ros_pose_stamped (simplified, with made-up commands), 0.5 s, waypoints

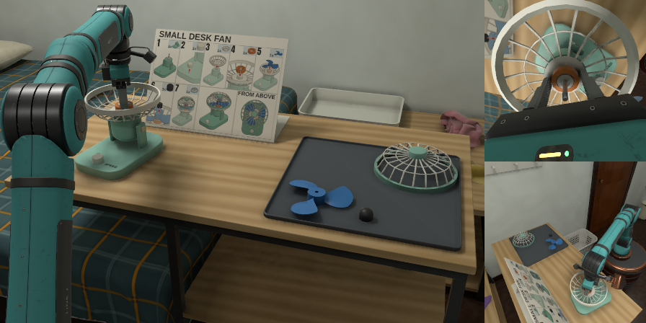R 838 427 924, 0 1 -100, -75 -66 -1, 57. Base. Camera -206 -525 1506, 76 43 -49, 48 -88 -2
pose: {position: {x: 0.8378, y: 0.4270, z: 0.9245}, orientation: {x: -0.911, y: 0.412, z: 0.000, w: 0.003}}
gripper: {position: 0.0566}
base: {forward: 0.0000, left: 0.0000, turn_left: 0.000}

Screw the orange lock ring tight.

pose: {position: {x: 0.8381, y: 0.4273, z: 0.9239}, orientation: {x: -0.892, y: 0.452, z: 0.001, w: 0.000}}
gripper: {position: 0.0429}
base: {forward: 0.0002, left: 0.0001, turn_left: 0.000}
